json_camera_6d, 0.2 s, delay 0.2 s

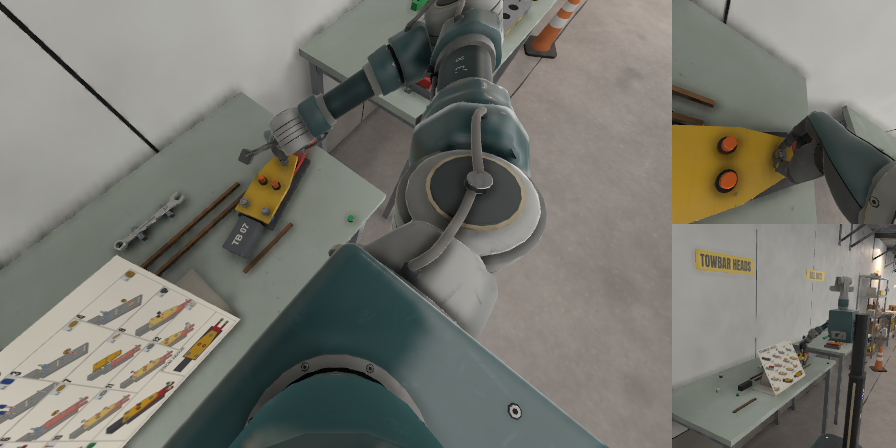R -153 -185 688, 1 36 93, -54 -78 31, 3, tips 15 34 124, 15 61 126, 6 44 66, -9 41 58, -21 40 53. Base. Head -49 69. Camera 640, 0 -36 -93
{"arm": {"position": [-0.153, -0.185, 0.688], "rotation": [-0.841, 0.508, -0.186, -0.540, -0.781, 0.313], "gripper": 0.003, "thumb": [0.015, 0.034, 0.124], "index": [0.015, 0.061, 0.126], "middle": [0.006, 0.044, 0.066], "ring": [-0.009, 0.041, 0.058], "little": [-0.021, 0.040, 0.053]}, "base": [0.000, 0.000, 0.000], "head": [-0.859, 1.200]}

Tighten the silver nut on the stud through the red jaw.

{"arm": {"position": [-0.155, -0.185, 0.688], "rotation": [-0.945, -0.299, 0.130, 0.326, -0.883, 0.339], "gripper": 0.000, "thumb": [0.017, 0.051, 0.118], "index": [0.019, 0.042, 0.119], "middle": [0.007, 0.045, 0.063], "ring": [-0.010, 0.042, 0.056], "little": [-0.021, 0.041, 0.051]}, "base": [0.000, 0.000, 0.000], "head": [-0.858, 1.200]}
